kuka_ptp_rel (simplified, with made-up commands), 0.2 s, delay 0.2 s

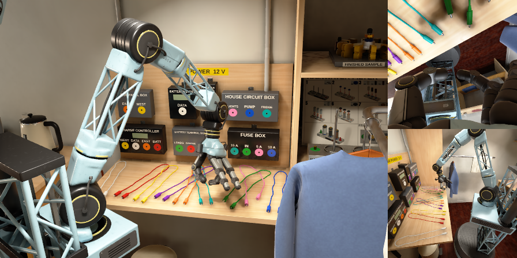R joints 23 23 18 116 -16 62 100, 533 -105 125, -32 -9 -94, -7 -99 12, 18, tips 0 -22 158, 30 125 157, 0 19 160, -30 125 157. Torso joints 461. Base. Camera -456 -938 836, 70 62 -35, 65 -76 -5

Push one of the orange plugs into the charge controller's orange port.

PTP_REL {A1 0.02, A2 -0.05, A3 0.01, A4 0.05, A5 0.01, A6 -0.02, A7 -0.01}
GRIP(17.2)
SET_base({forward 0.0, left 0.0, turn_left 5.79})
